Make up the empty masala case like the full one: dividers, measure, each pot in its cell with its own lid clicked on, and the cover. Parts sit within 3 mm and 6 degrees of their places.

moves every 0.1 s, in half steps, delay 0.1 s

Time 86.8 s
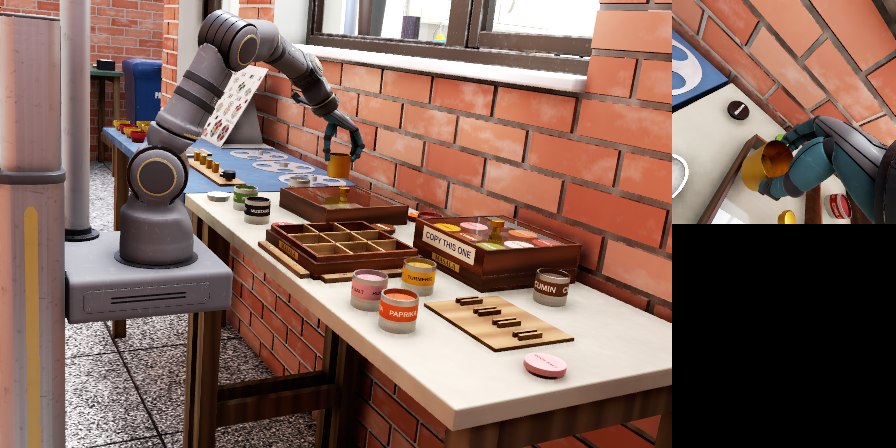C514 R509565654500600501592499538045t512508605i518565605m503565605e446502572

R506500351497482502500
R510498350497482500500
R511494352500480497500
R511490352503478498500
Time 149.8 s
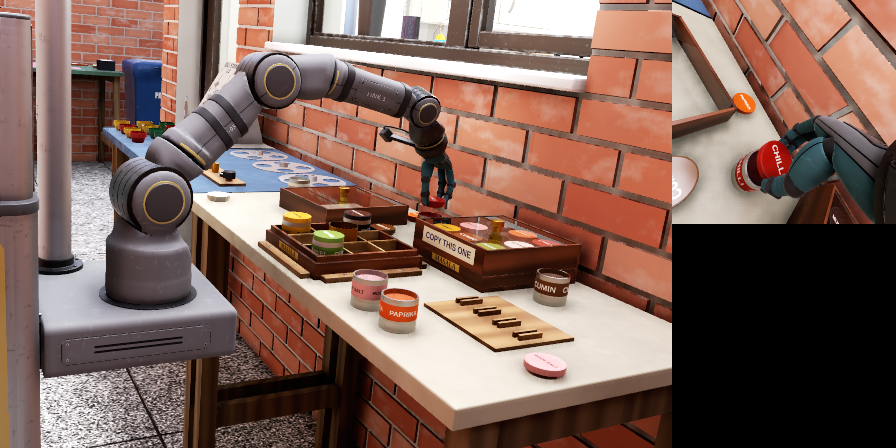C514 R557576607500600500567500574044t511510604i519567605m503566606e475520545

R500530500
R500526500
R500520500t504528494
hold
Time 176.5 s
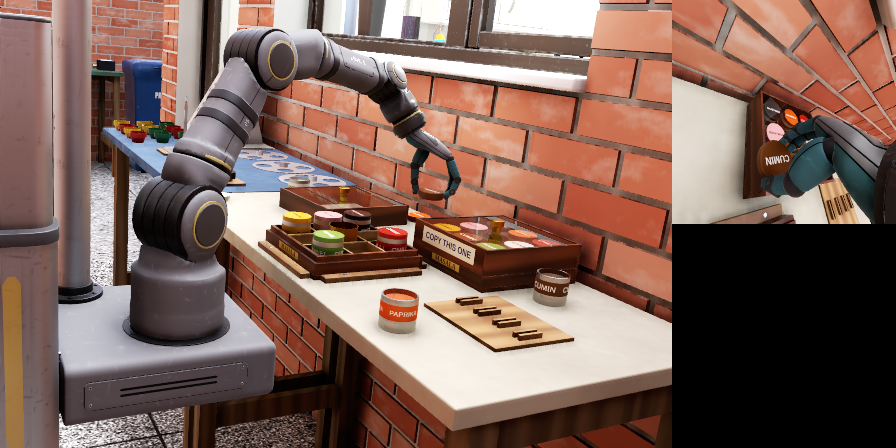C514 R553565575500600500598500481044t512511604i518568606m503567605e474511520

B505429500
B505432500
B504436500
B503442500
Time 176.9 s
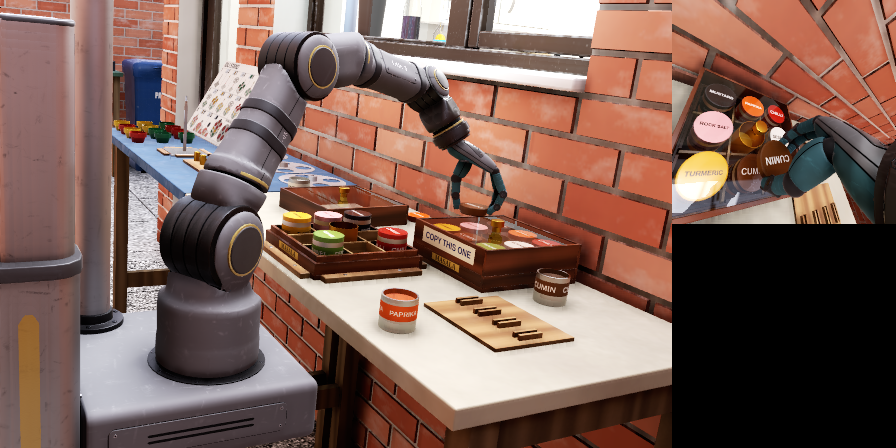C514 R568565550500600500598500480044t512511604i518568606m503567605e490511495

B503449500
R500498500 B503458500
B503468500
B502478500
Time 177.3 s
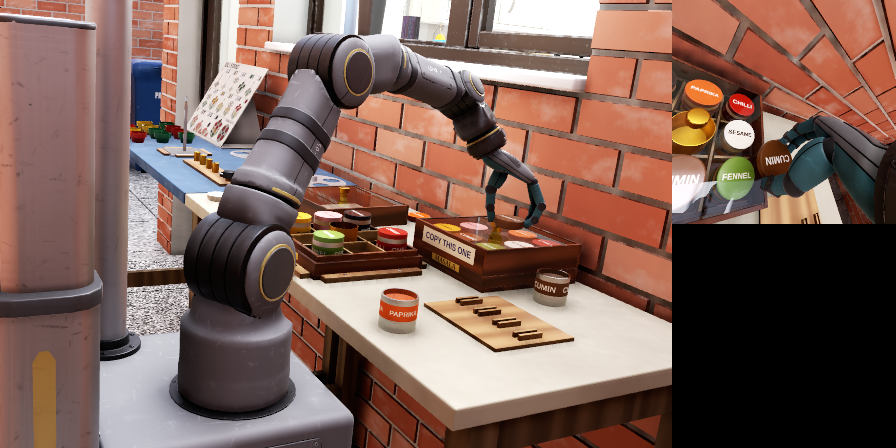C514 R579565532500600500598500480044t512511604i518568606m503567605e501511477

B501489500
hold
hold
hold
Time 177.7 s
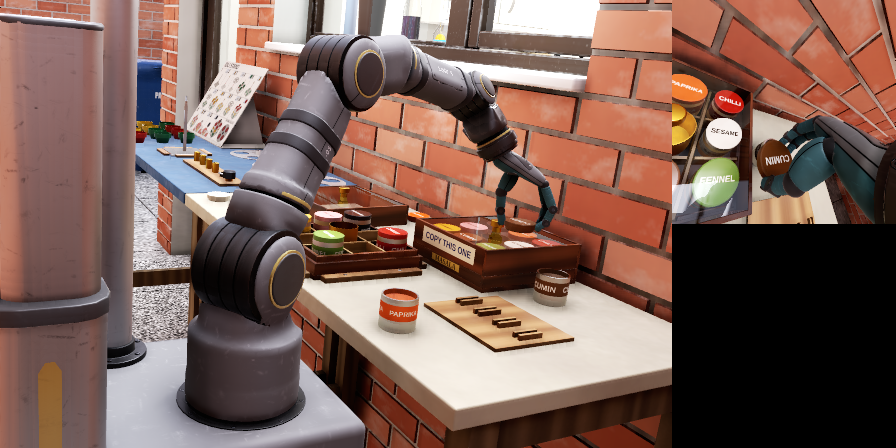C514 R581565529500600500598500480044t512511604i518568606m503567605e504511472

hold
R505500496500496500500
R509500496500490500500
R516498491500482500500
R523498488500474500500
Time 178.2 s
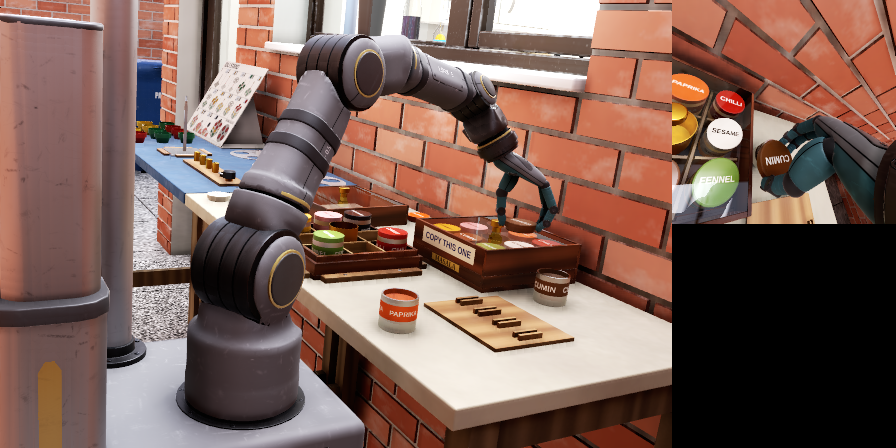C514 R581565529500600500599500483044t512511604i518568606m503567605e504511471

R532498483500464500500
R537500480500458500500
R542500479500452500500
R543502478500452500500
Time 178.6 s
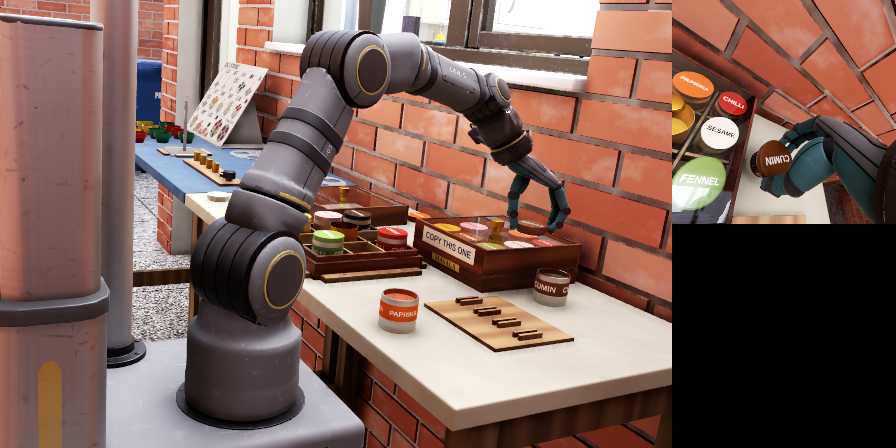C514 R586565527500600499600500502044t512511604i518568606m503567605e505509468

R542506479502450499500
R540514477502450499500
R536524481502450499500
R528532484500452500500
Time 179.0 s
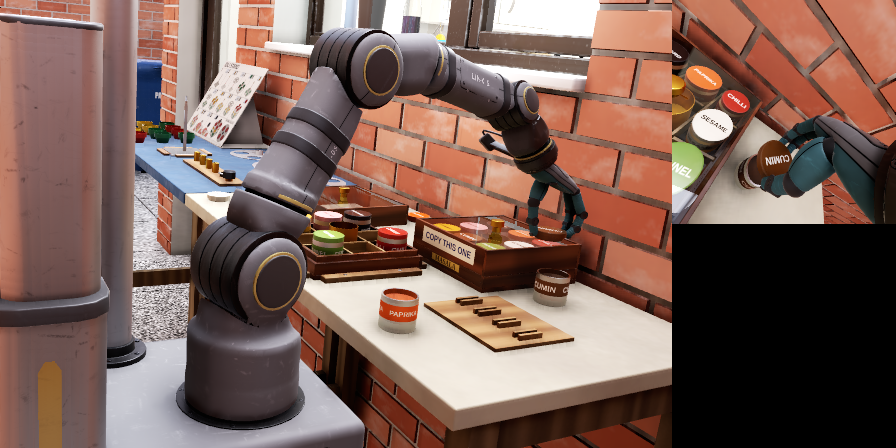C514 R592567524500600500596500529044t512511604i518568606m503567605e508509463

R520538490500464500500
R511538494
R505530496
R502522499
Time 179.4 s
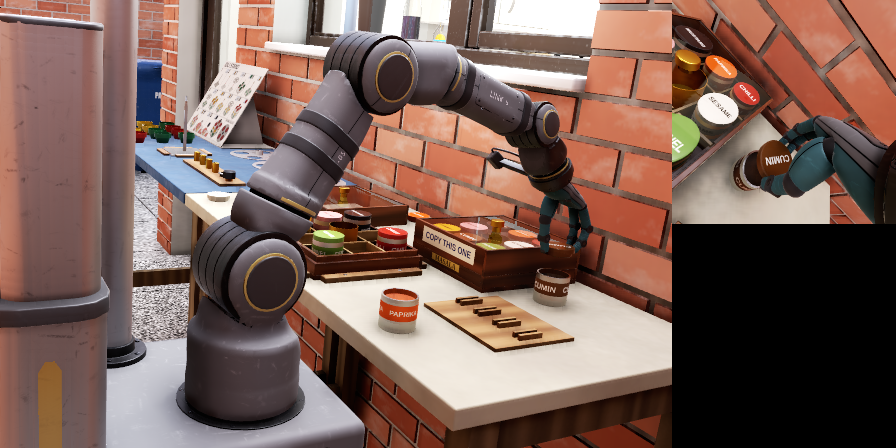C514 R595573522500600499588500547044t512511604i518568606m503567605e512510461

hold
hold
Rt504528493i498481496m501490498
hold
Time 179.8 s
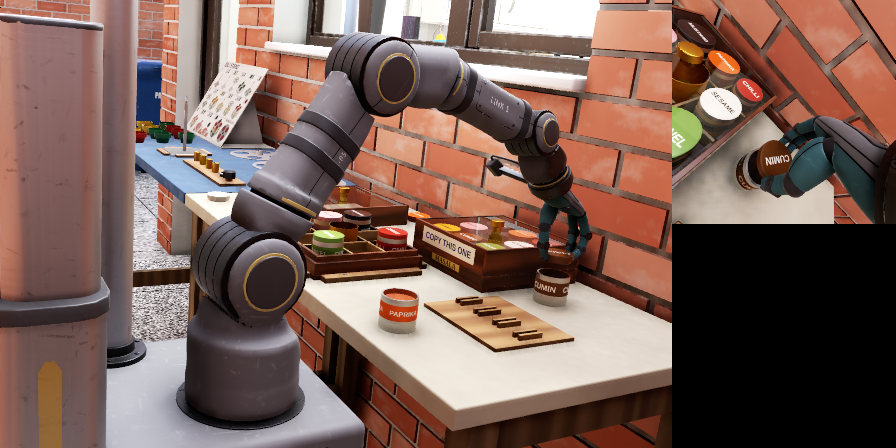C514 R595575522500600500588500547044t512511604i518568605m503567605e513510461

hold
R502510499
R502522499
R502530499
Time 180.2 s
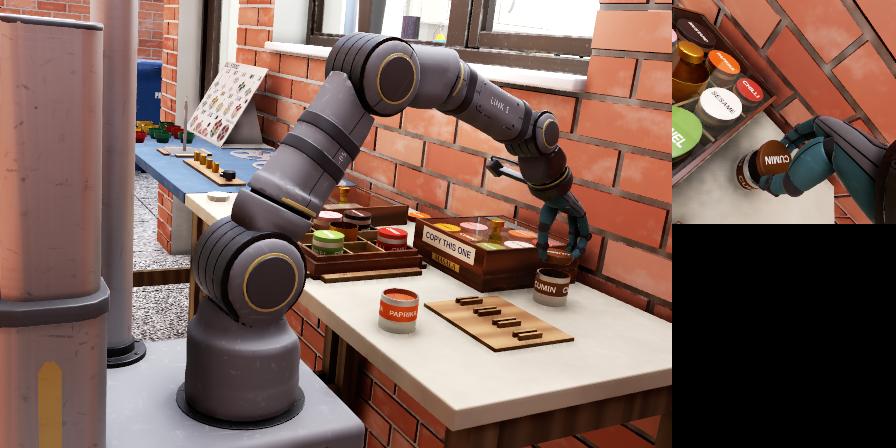C514 R595575522500600500588500547044t514511605i517568605m504567605e513510461

R500532500
R500526500t501528493
R500520500
R502512499
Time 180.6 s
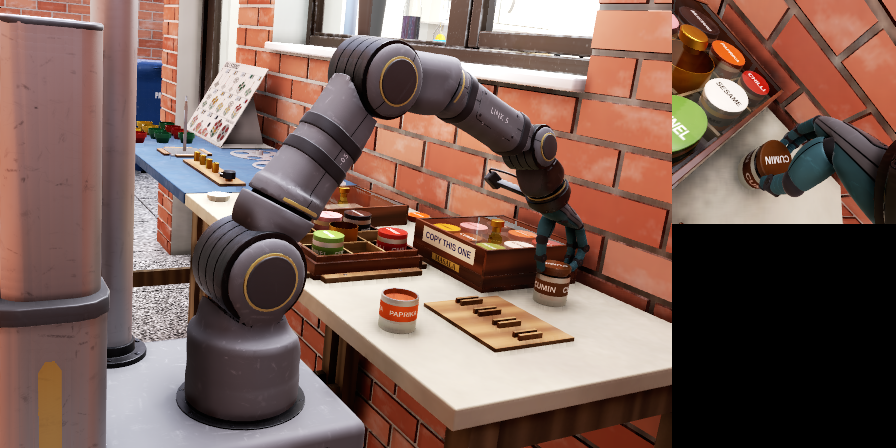C514 R595580522500600500588500547044t514511605i517568605m504567605e514511462

hold
R502502499
hold
Rt500528493i500481497
hold
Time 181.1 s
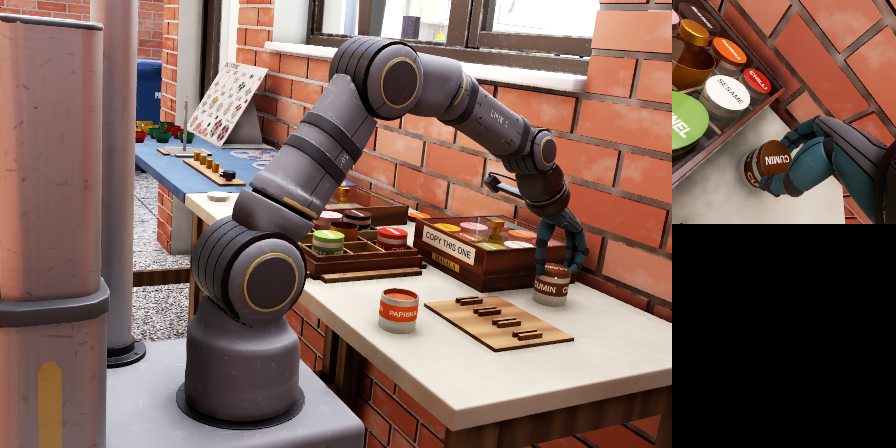C514 R595581522500600500588500547044t513511605i517568605m504567605e514511462

R502504499
R502510499
R502514499
R502518499
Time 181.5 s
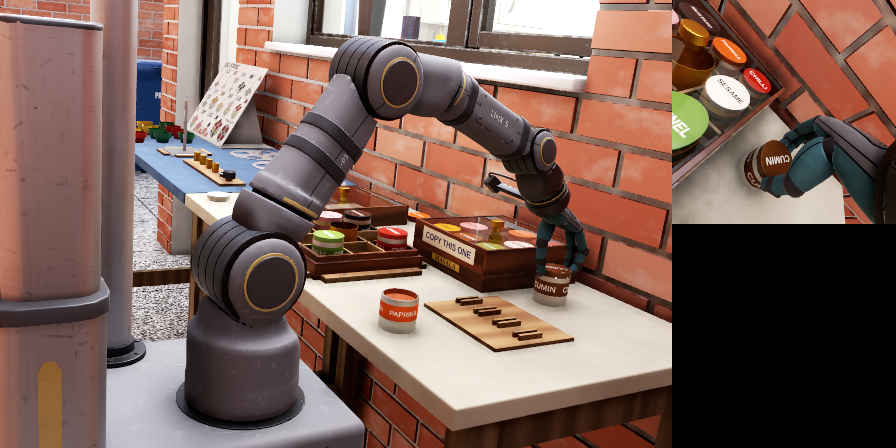C514 R596581522500600500588500547044t512511604i517568605m504567605e514511462

R502520499
hold
hold
R502516499
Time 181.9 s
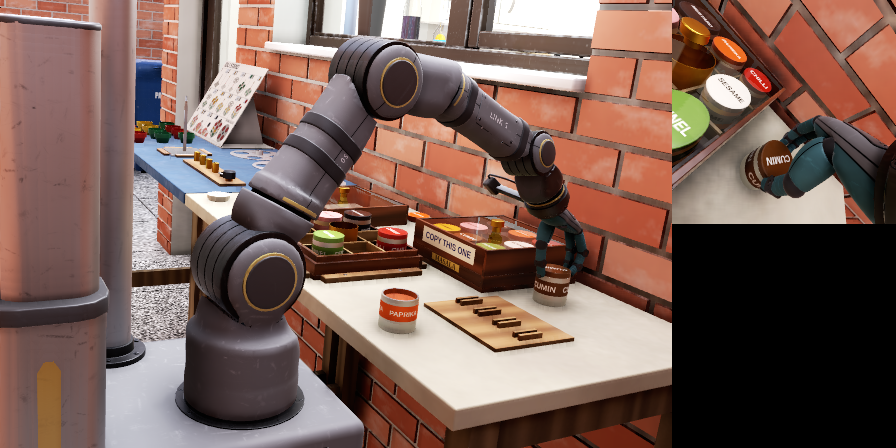C514 R596582522501600500588499547044t512511604i517568605m504567605e514511462

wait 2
R502506499
R502496499
R502488499
R502478499
R499456498500498500500
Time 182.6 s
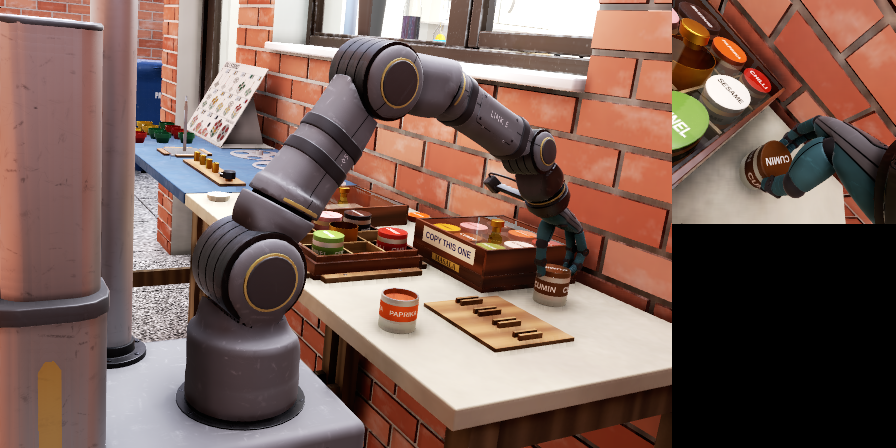C514 R596581522500600499588500547044t511511604i517568605m504567605e514511462

R493432500502492499500
R479410506500486500500
R461398511500478500500
R438400517500472500500
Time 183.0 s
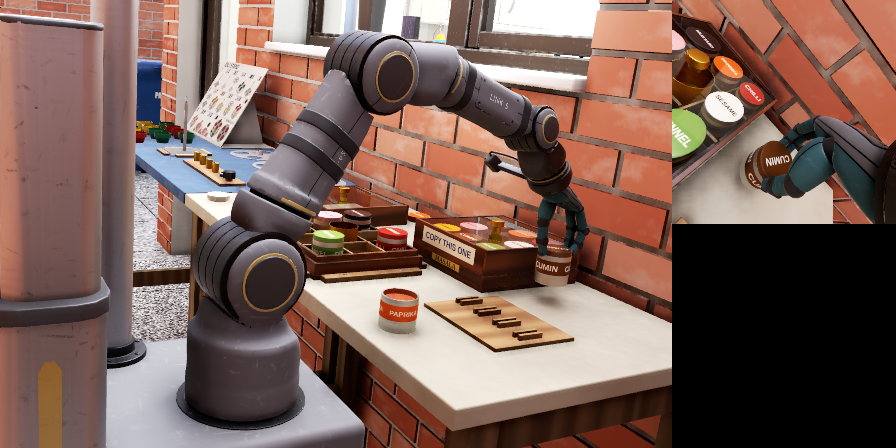C514 R593569523500600500585500552044t511511604i517568605m504567605e511508459

R417414522500466500500
R400436527500460500500
R393456530501458502500t504528494m500490498
R395472530501456502500
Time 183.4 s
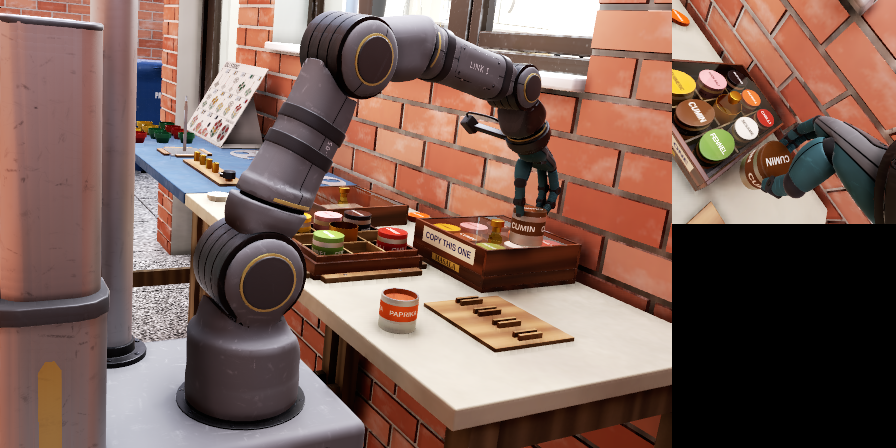C514 R581558526501600500575500566044t511511604i517568605m504567605e506505455

R398484531501454502500
R406492528500454500500
R409496525500454500500
R415498523498454501500
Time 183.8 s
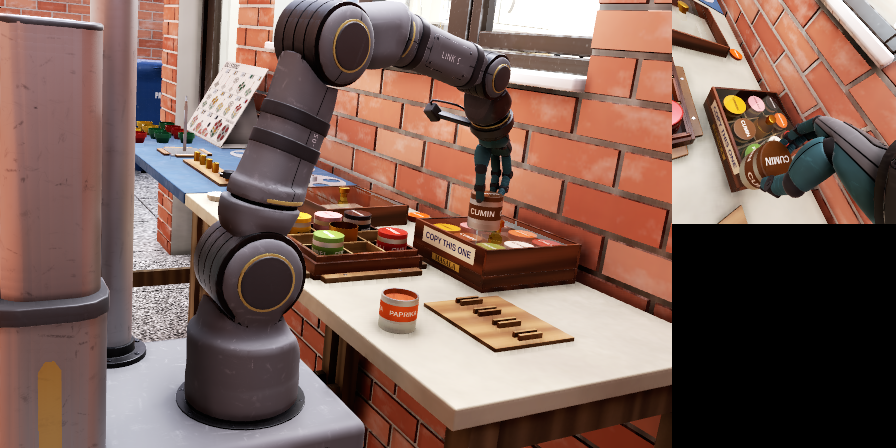C514 R563555532501600500554499584044t512511604i517568605m504567605e497502451

R420500523498454501500
R426500521500454503500
R428500521501452502500
R432500519501454502500
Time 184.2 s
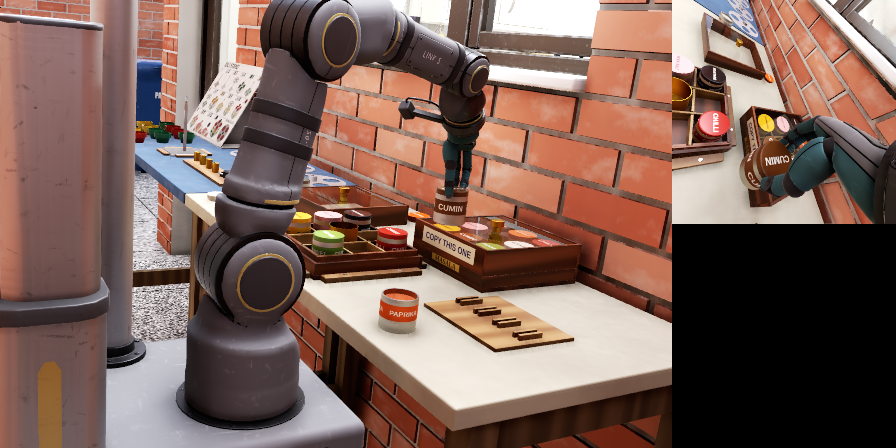C514 R552555535500600500534500594044t512511604i517568605m504567605e495501450

R433498520500454500500
R436498518500454500500
R439498518500454500500
R440500517501454502500
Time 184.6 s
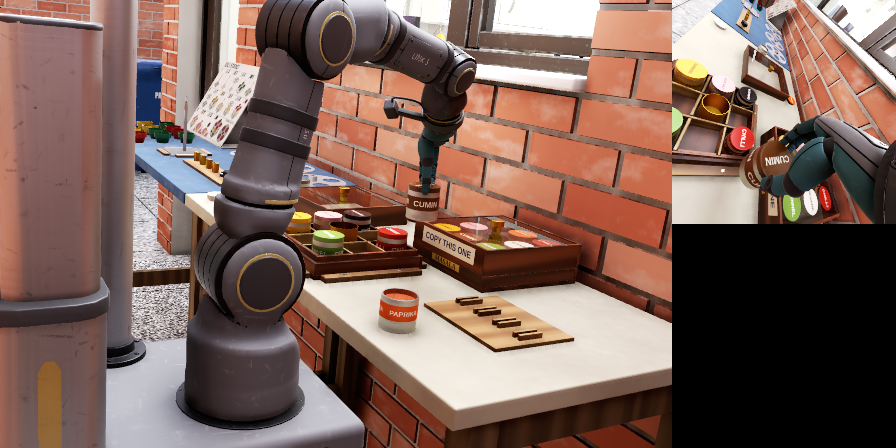C514 R541555538501600500509500600044t512511604i517568605m504567605e494501450

R442500516501454502500
R442500516501454502500
R445500516500454500500
R446500515500454500500t502529493i500482497
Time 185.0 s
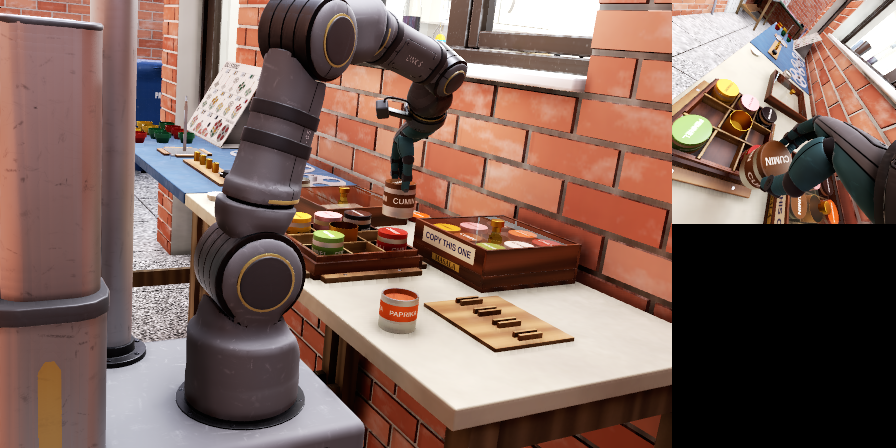C514 R532555541500600501484499599044t512511604i517568605m504567605e494501451

R448502514498454501500
R450500513500454500500
R451502514500454500500
R451502514500454500500
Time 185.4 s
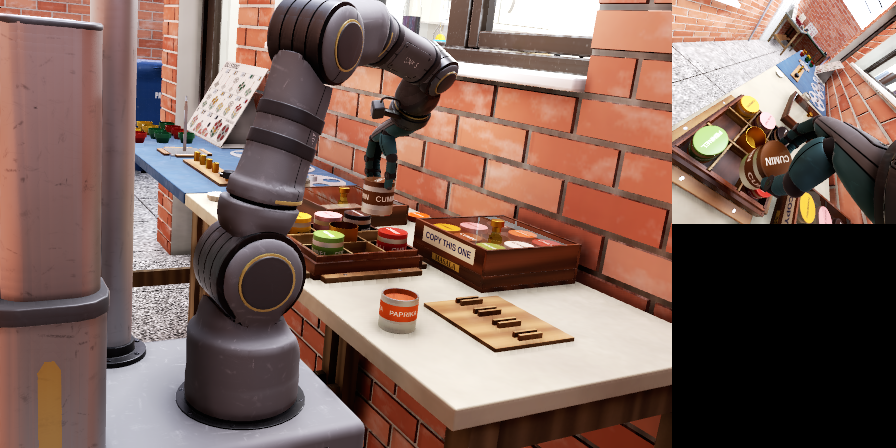C514 R522556543500600500457500590044t512511604i518568605m504567605e497502453

R452502513500454500500
R452502513501454502500
R454502512501454502500
R455504513500454503500
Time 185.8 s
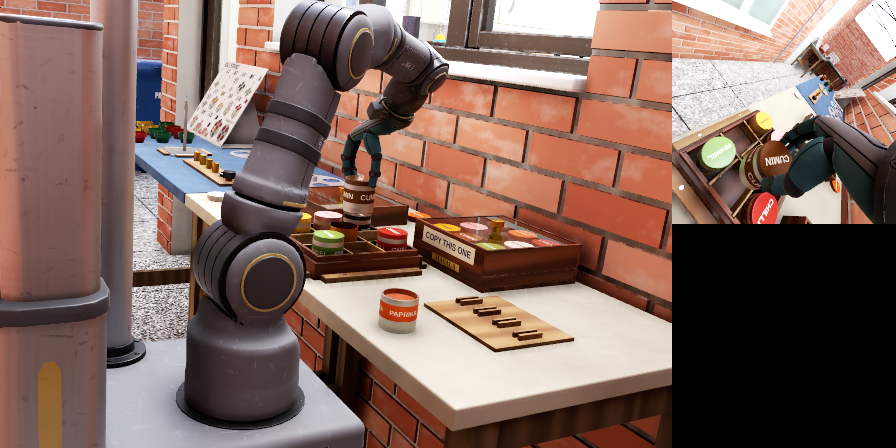C514 R515556545500600500438500579044t512511604i518568605m504567605e500503456

R455506513498454501500
R458506511500454500500
R457506512500454500500
R458506511500454500500
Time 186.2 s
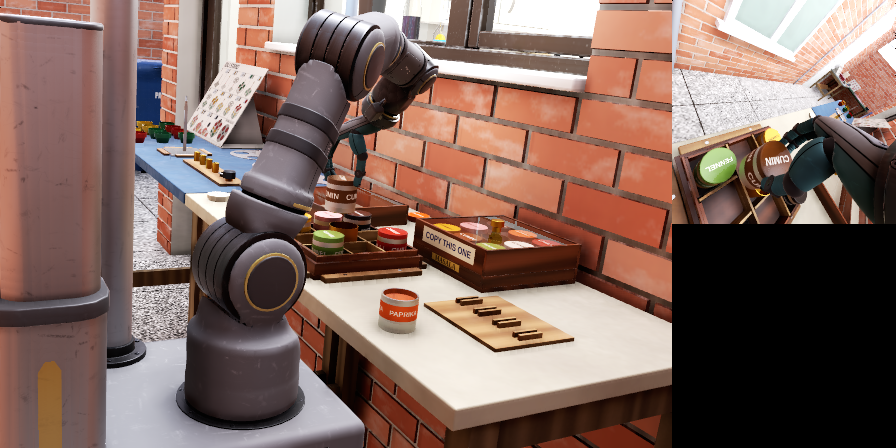C514 R507557548500600500418500558044t512511604i518568605m504567605e504506461

R458508511500454500500
R457514512500456500500
R458520511501460502500
R467534509501472502500
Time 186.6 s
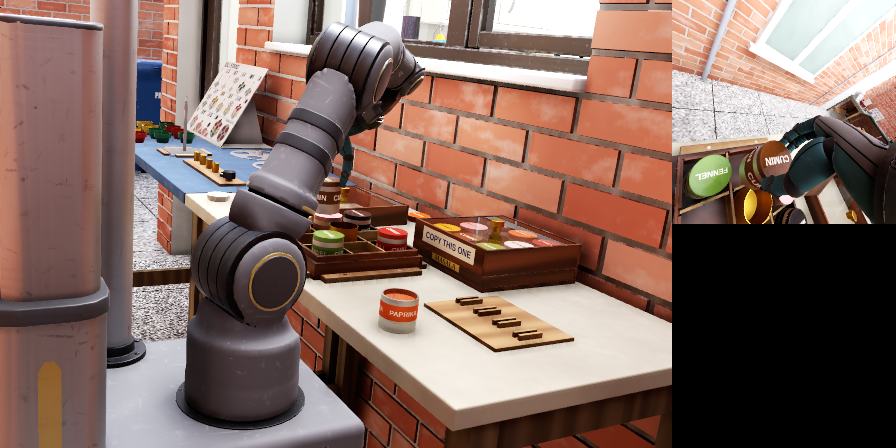C514 R500560550500600500407500536044t512511604i518568605m504567605e507510467

R479544506500484500500
R491548502
R497542500500498500500
R500530497
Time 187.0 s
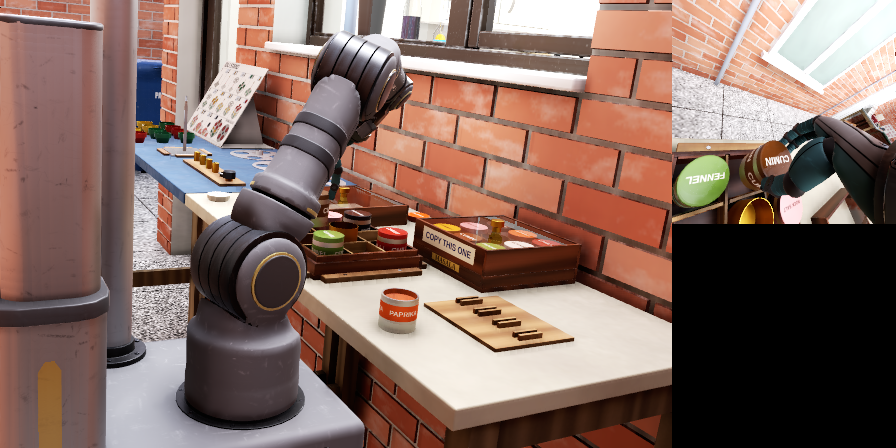C514 R498566551500600500404500530044t512511604i518568605m504567605e508511470

R502518499
hold
hold
hold
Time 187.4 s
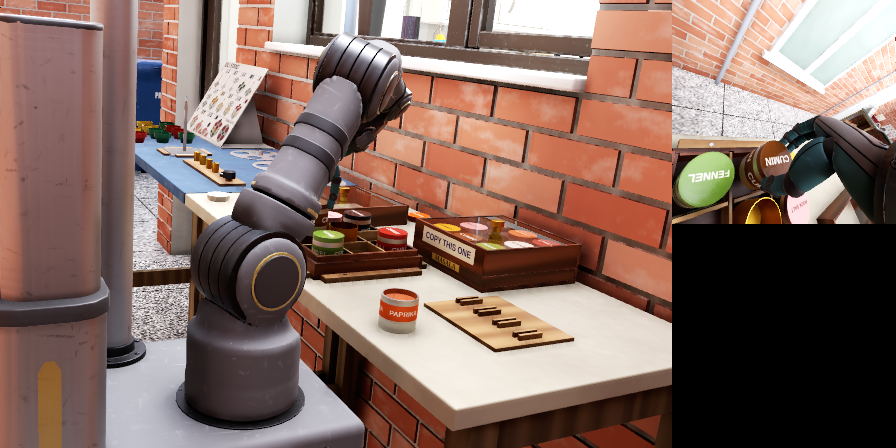C514 R498569551500600500404500529044t512511604i518568605m504567605e509512470

hold
hold
hold
R502498496
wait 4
R500516500500502500500
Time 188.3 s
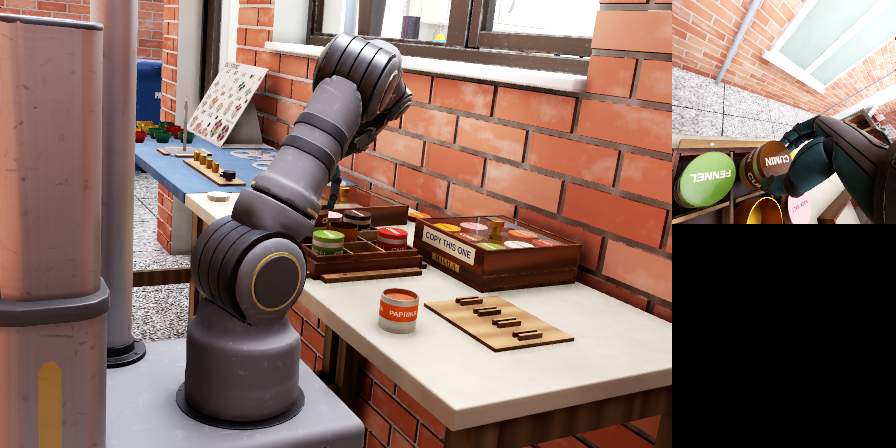C514 R498569551500600500404500529044t512511604i518568605m504567605e509512470

R500536500500504500500
R500552500
R500554497
R500540497502502499500
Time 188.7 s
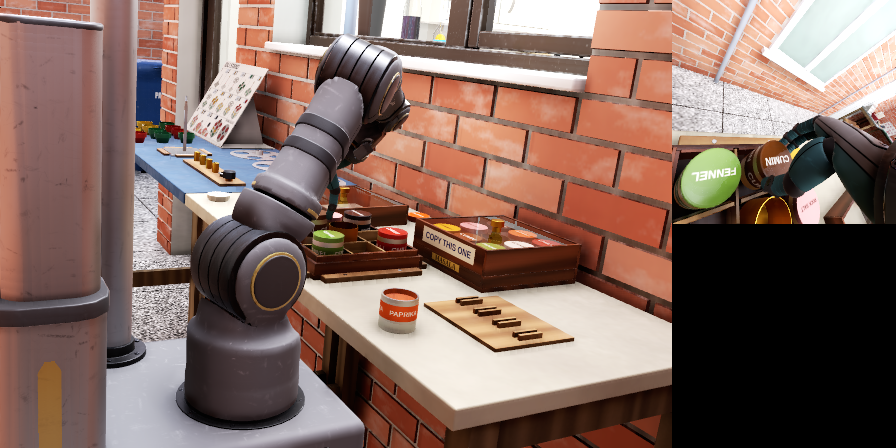C514 R497576551500600500405500531044t512511604i518568605m504567605e509513470

R500526497
R502512499
R502504499500500500500
hold
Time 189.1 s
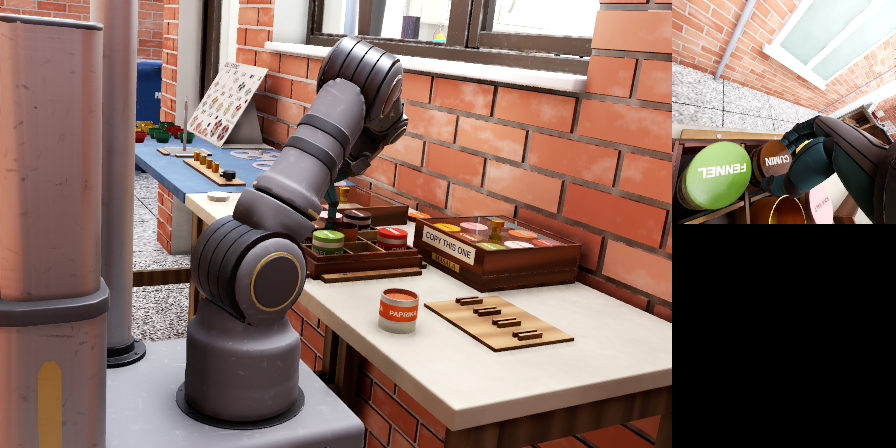C514 R497579551500600500405500532044t512511604i518568605m504567605e510513470

hold
Rt503522496i499486498m500492498
R502498499t501508500i500495500m500497500
Rt500499500i500501500m500501500
R502494499i500501500
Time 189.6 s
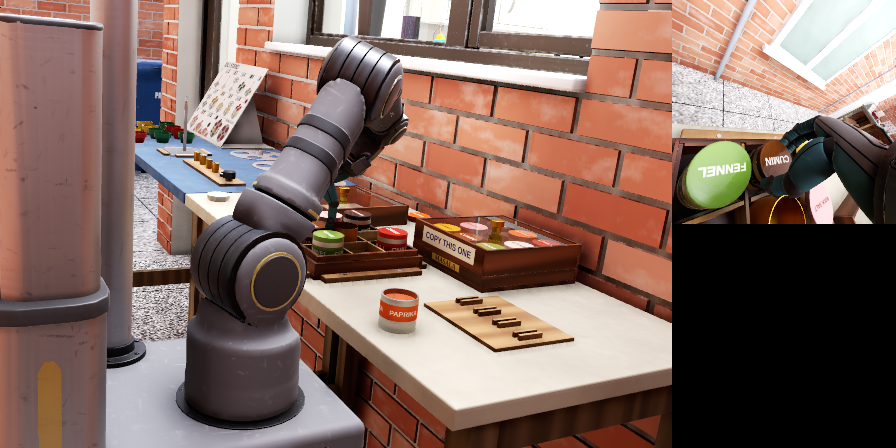C514 R497579551500600500405500532046t512510605i518569606m504567605e510513470

R502484499t500499500i500502500m500502500
R502472499t500498500i500502500m500502500
R500460497t500494500i500505500m500506500
R500458497t500492500i500508500m500508500
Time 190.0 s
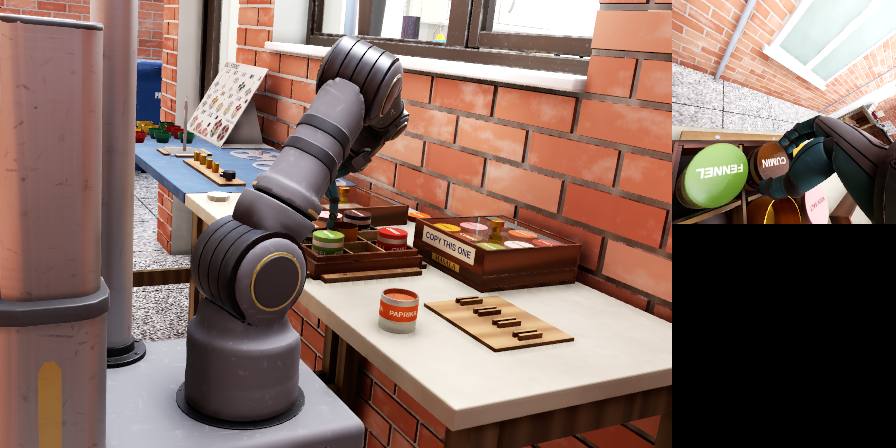C514 R498577551500600500405500532050t512507605i518571606m504570605e510513470

R502466499t500495500i500505500m500506500
hold
Rt501500500
hold
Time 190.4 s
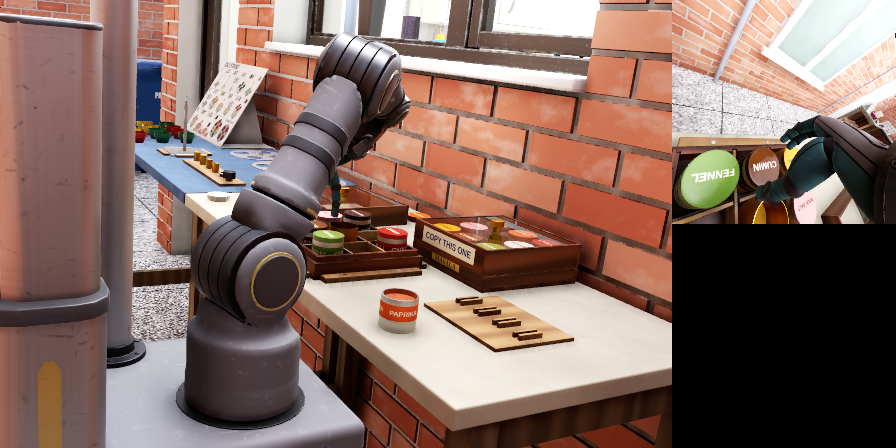C514 R498572551500600500405500532063t512502605i518577606m504577605e509512469

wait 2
B500504500
B501511500
B501520500
B502529500
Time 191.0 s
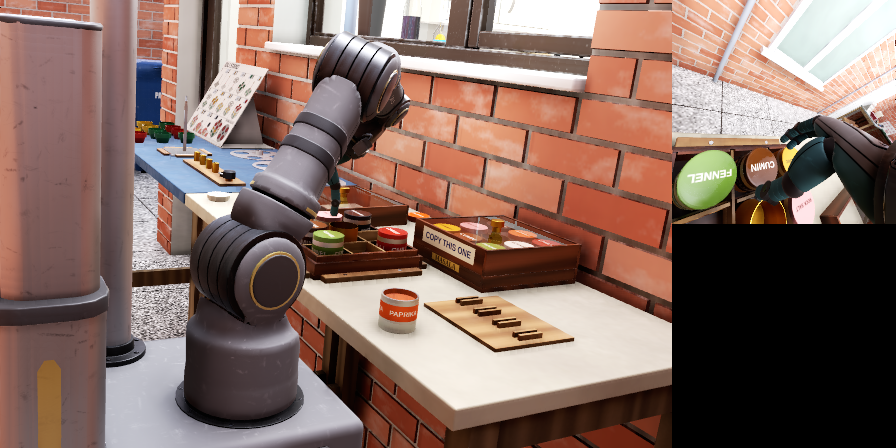C514 R497572552500600500405500532063t513502605i518577606m504577605e508512471

B502537500
B503545500
B504551499
B504557499
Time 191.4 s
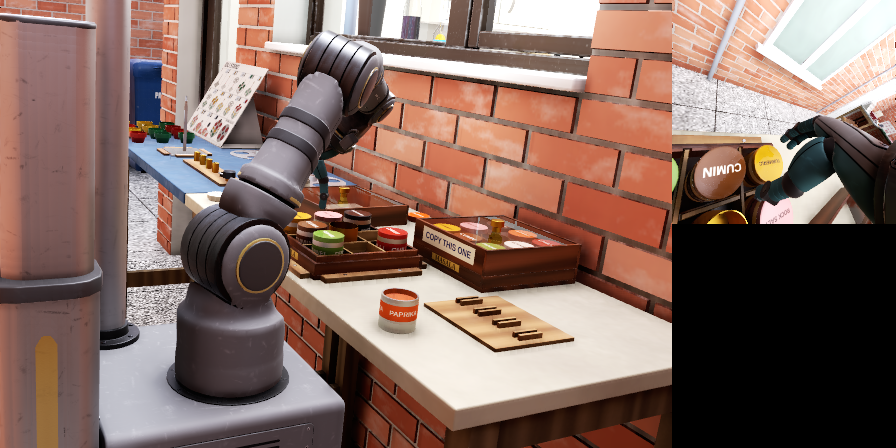C514 R491572565500600500405500532063t513502605i518577606m504577605e502512484

R500500500 B504563500
B504567500
B505571500
B505573499
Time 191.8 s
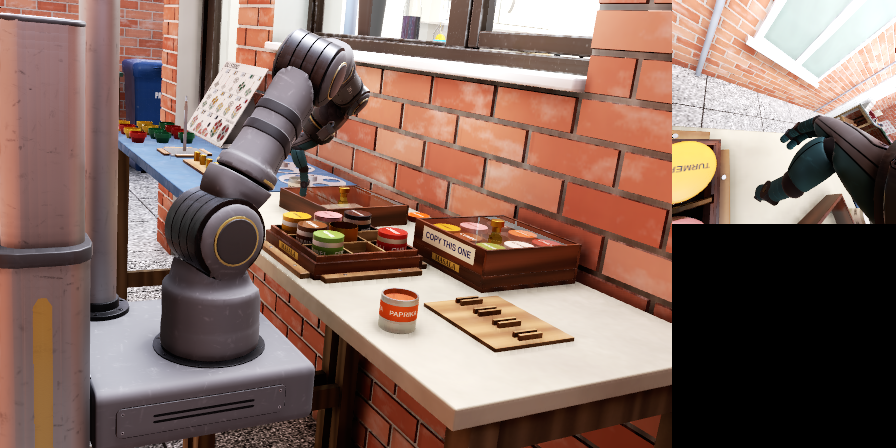C514 R481572589500600500405500532063t513502605i518577606m504577605e492512507

B505575499
B505574499
B505574500
B504572500
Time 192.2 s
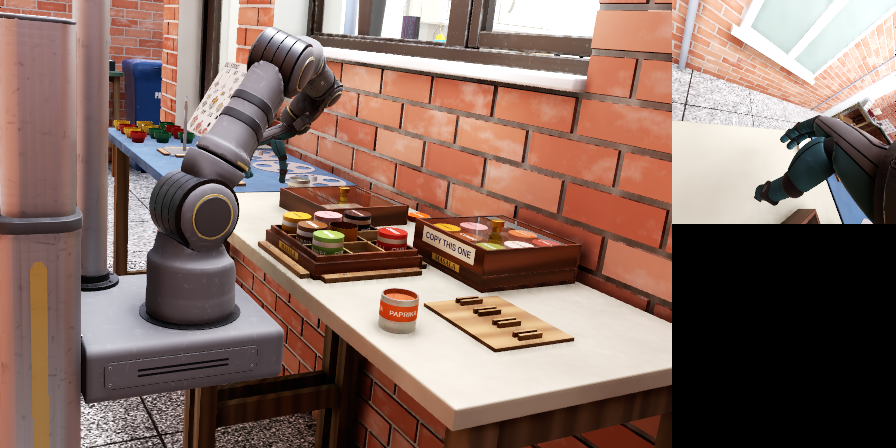C514 R468572617500600500405500532063t513502605i518577606m504577605e479512535

B504570500
B504566499
B504561499
B504555500
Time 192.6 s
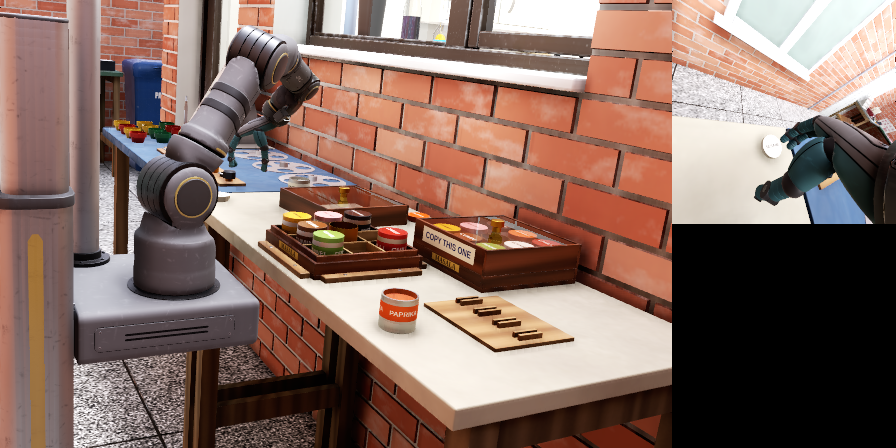C514 R457572643500600500405500532063t513502605i518577606m504577605e468512562

B504549500
B503542500
B502534500
B501526500
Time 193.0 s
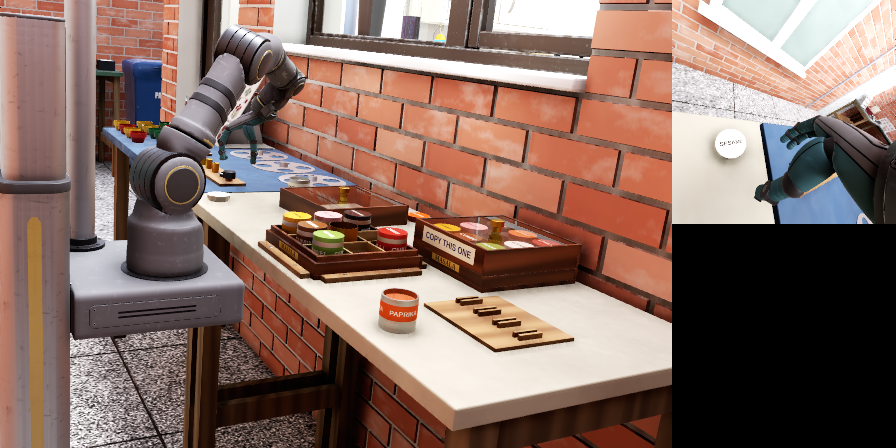C514 R448572664500600500405500532063t513502605i518577606m504577605e458512584

B501517500
B501508500
hold
hold
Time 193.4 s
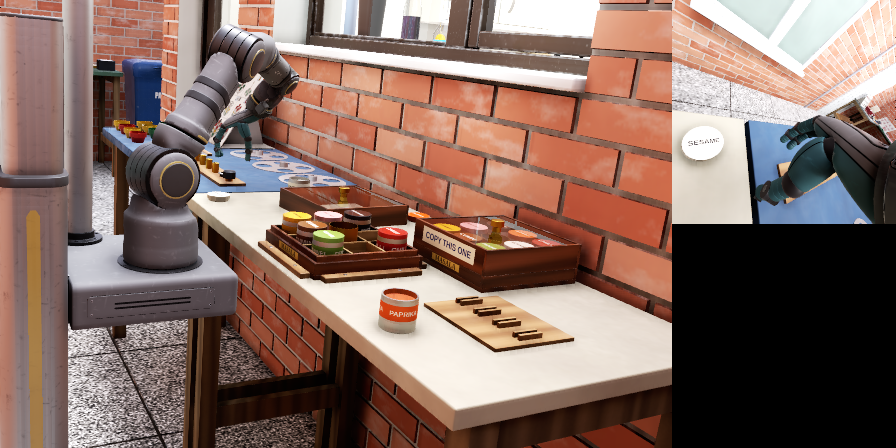C514 R445572669500600500405500532063t513502605i518577606m504577605e456512588

hold
R498500491
R498500477
R492498453500502500500
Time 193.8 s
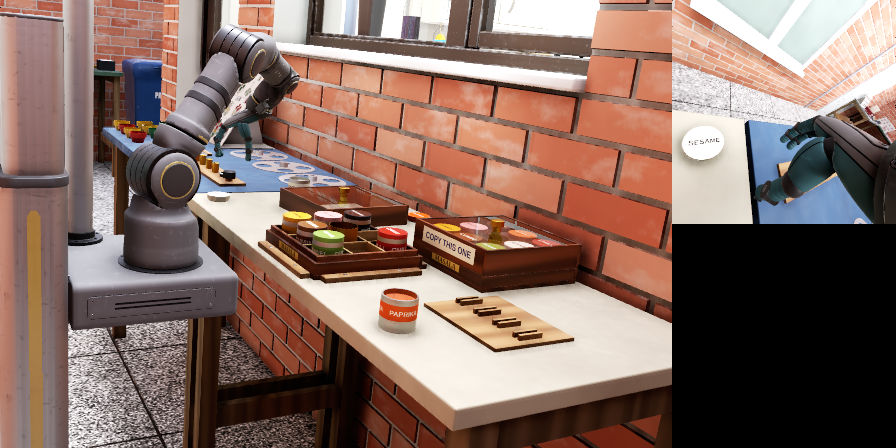C514 R445572669500600500405500532063t513502605i518577606m504577605e456511587

R488500431
R484508412500504500500
R482520406
R485538421
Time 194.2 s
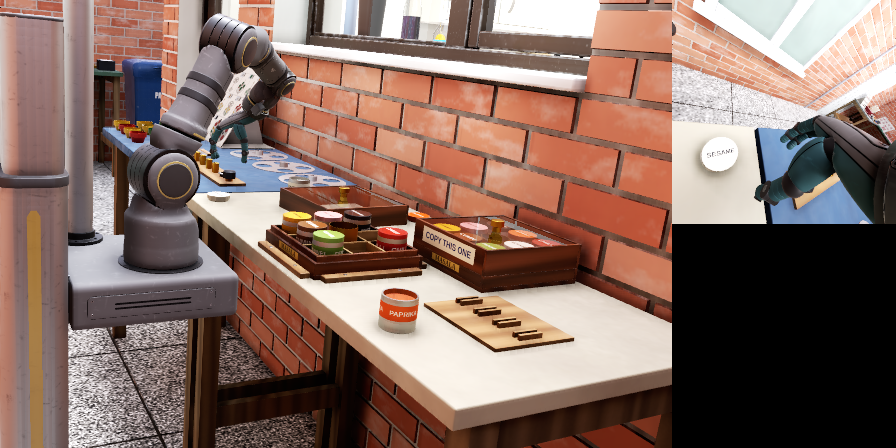C514 R444572660500600501406500533063t513502605i518577606m504577605e452506580

R491548444498502501500
R497546470
R499536486
hold
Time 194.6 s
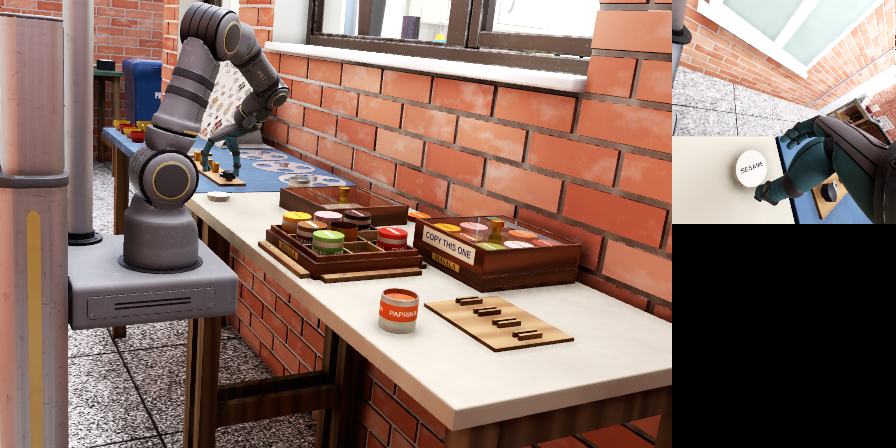C514 R441579650500600500406500534063t513502605i518577606m504577605e446503574

hold
hold
hold
R502500499
hold
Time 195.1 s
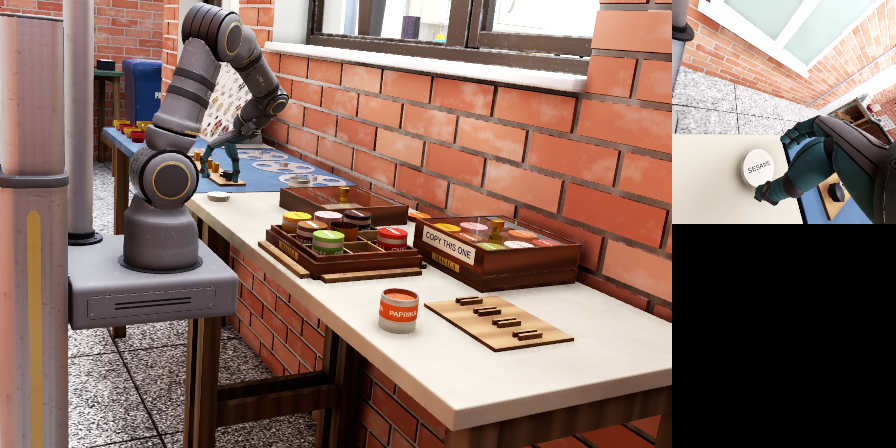C514 R441581649500600500406500535063t513502605i518577606m504577605e447503574

hold
R501500502
hold
hold
R502500499
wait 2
R499522498
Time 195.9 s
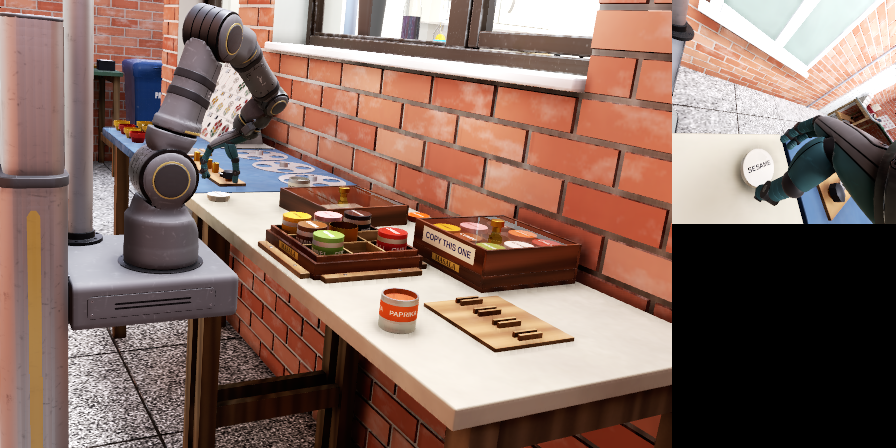C514 R441582649500600500406500535063t513502605i518577606m504577605e447503574

R498542497
R498558497
R498556497
R499542498
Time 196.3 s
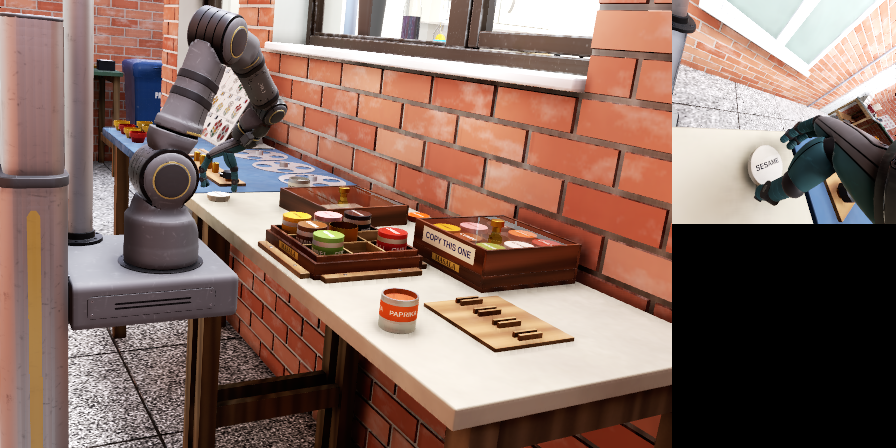C514 R441589649500600500406500535063t513502605i518577606m504577605e450505576

hold
R502508499
hold
hold
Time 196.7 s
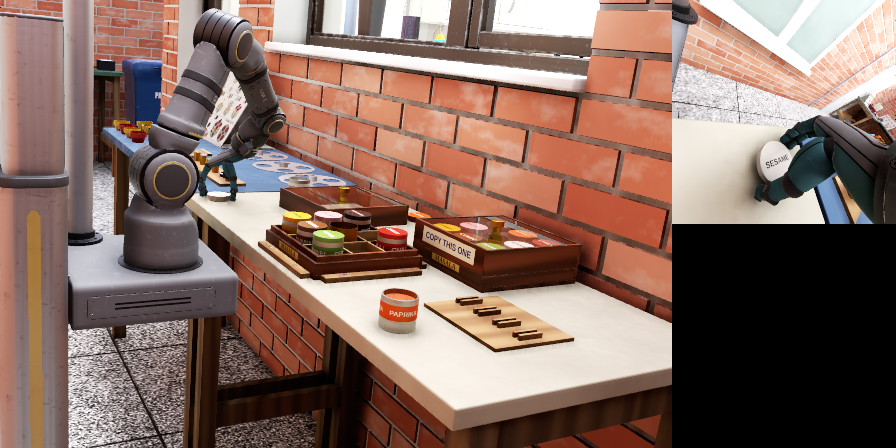C514 R441592649500600500406500534063t513502605i518577606m504577605e451505577

hold
Rt500504500i499496500m500495500
hold
Rt500504500m500495500
Rt500504500i500497500m500495500
Rt500504500i500497500m500495500
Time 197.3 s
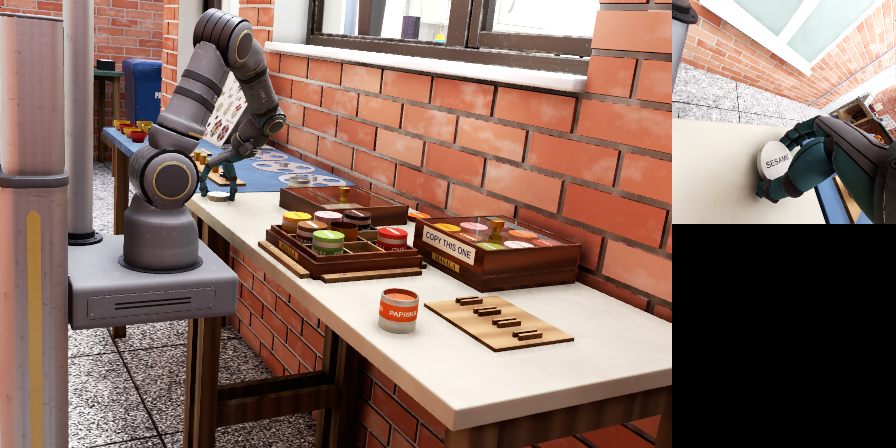C514 R441592649500600500406500535055t513505605i517573606m504572605e451505577

Rt500504500i500497500m500495500
Rt500504500i500496500m500495500
Rt500499500m500500499
Ri500496500
Rt500504500i500498500m500498500
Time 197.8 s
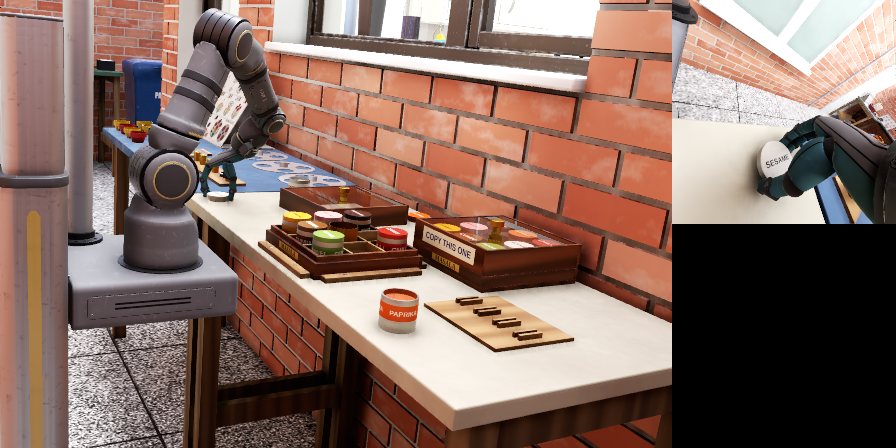C514 R441592649500600500406500535048t513507605i517569606m504567606e451505577

Rt500516498i500493499m500494499
Rt501526496i500486498m500491499
R502496499t502528495i500484497m500490498
R502488499t502529494i499482496m500487497
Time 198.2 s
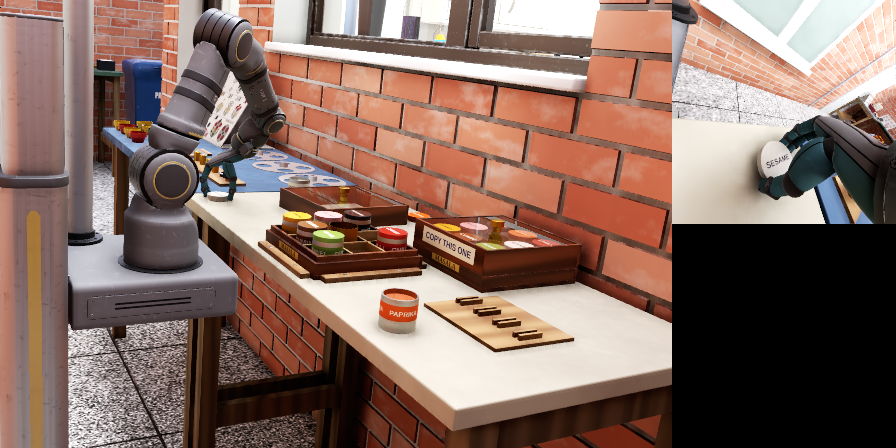C514 R441592649500600500406500535045t513509604i518568606m503567605e451505577

R502476499500504500500i499481496
R502462499500512500500
R504448502500524500500t502529493
R508438504500536500500
